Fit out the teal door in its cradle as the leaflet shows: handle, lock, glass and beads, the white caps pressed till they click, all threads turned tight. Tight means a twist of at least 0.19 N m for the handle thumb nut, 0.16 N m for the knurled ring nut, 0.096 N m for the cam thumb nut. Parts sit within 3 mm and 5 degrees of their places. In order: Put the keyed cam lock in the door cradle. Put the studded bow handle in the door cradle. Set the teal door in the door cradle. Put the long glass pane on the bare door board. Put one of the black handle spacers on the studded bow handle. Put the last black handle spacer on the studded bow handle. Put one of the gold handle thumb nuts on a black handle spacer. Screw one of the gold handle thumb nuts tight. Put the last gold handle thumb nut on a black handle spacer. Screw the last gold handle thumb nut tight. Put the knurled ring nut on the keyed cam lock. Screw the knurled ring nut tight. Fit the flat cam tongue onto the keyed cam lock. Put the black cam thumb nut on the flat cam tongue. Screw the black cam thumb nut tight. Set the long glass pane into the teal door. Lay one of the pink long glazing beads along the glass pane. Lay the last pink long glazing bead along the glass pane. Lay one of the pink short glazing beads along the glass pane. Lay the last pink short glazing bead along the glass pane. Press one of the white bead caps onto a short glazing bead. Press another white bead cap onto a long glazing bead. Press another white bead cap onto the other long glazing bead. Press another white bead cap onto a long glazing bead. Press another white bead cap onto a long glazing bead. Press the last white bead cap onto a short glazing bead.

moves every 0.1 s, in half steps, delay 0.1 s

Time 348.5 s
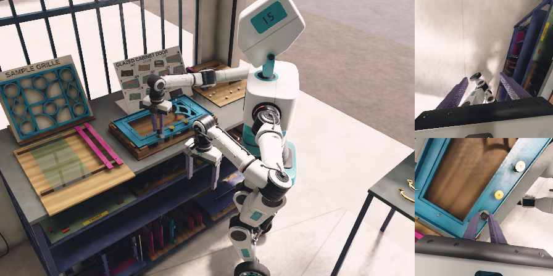C538 R448764591500600501588500452027e504715637 L501745487500600500413500550095e558702445

hold
R500500500500500500500
hold
hold
R500500500500454500500
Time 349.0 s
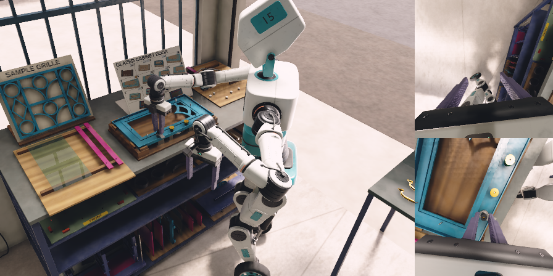C538 R448765591500600500582500443027e504716636 L501745487500600500413500550095e558702445

R500500500500406500500e498488511
R500500500500390500500
R500500500500390498500
R500500500500390498500
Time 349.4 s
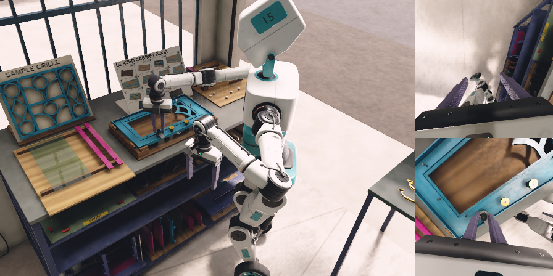C538 R448765591500600500600500505027e504714638 L501745487500600500413500550095e558702445

R500500500500390500500
R500500500500390500500e498486509
R500500500500390500500
R498500500500390498500
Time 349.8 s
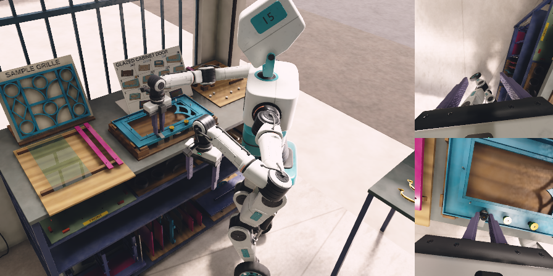C538 R448765591500600501563500577027e503712639 L501745487500600500413500550095e558702445

R500500500500390498500
R500500500500390500500
R500500500500390500500
R500500500500390500500
